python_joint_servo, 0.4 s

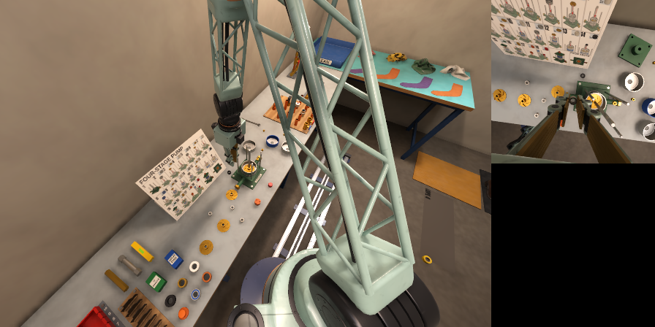R joints -24 42 126 3 12 -34, 591 253 1032, 0 1 -100, 82 -58 -1, 18. Torso joints 343. Base. Head -2 55. Camera 52 207 1761, 58 -2 -82, -4 -100 0
arm.servo_j([-0.417, 0.738, 2.192, 0.056, 0.205, -0.593])
arm.gripper.move(0.018)
torso.move(0.343)
base.move(0.000, 0.000, 0.000)
head.move(-0.038, 0.955)

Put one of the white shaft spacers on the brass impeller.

arm.servo_j([-0.302, 0.662, 2.143, 0.003, 0.336, -0.656])
arm.gripper.move(0.013)
